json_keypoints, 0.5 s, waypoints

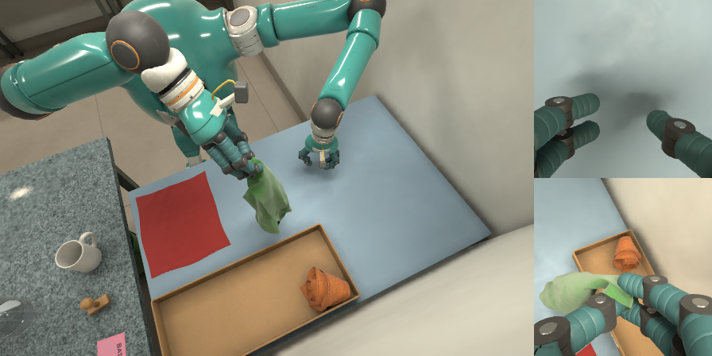R 574 146 430, 44 43 -79, 90 -27 35, 0, tips 0 -3 146, 12 4 147, -12 3 148. L 427 359 90, 0 3 -100, -36 -93 -3, 35, tips 0 26 145, 12 -25 146, -12 -25 146. Base. Camera 804 137 833, -44 7 -89, 25 97 -5
{"right": {"points": [521.5, 95.0, 524.5, 565.1, 148.8, 426.0, 583.0, 143.4, 433.0], "thumb": [0.0, -2.7, 145.8], "index": [11.5, 4.3, 146.6], "middle": [-11.5, 3.3, 148.1]}, "left": {"points": [426.4, 355.0, 210.1, 416.9, 333.7, 89.3, 436.3, 384.6, 91.1], "thumb": [0.0, 26.4, 145.2], "index": [11.5, -25.2, 146.4], "middle": [-11.5, -25.2, 146.3]}, "base": [0.0, 0.0, 0.000]}

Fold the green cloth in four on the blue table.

{"right": {"points": [523.9, 101.0, 521.1, 568.4, 154.7, 423.0, 586.3, 149.3, 430.2], "thumb": [0.0, 15.4, 135.8], "index": [11.5, -9.5, 139.7], "middle": [-11.5, -14.3, 138.8]}, "left": {"points": [426.5, 358.0, 210.1, 417.4, 336.3, 89.3, 436.0, 388.0, 91.1], "thumb": [0.0, 26.7, 145.3], "index": [11.5, -26.1, 146.6], "middle": [-11.5, -25.3, 146.1]}, "base": [-0.1, 0.1, 0.000]}
